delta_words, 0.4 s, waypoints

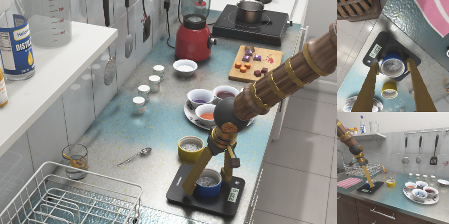R 142 1040 1107, -12 96 25, -90 0 -44, 112. Camera 1951, 1 58 82, 100 -2 0

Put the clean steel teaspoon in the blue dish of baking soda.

R left 5 up 40 near 3 ccw 4
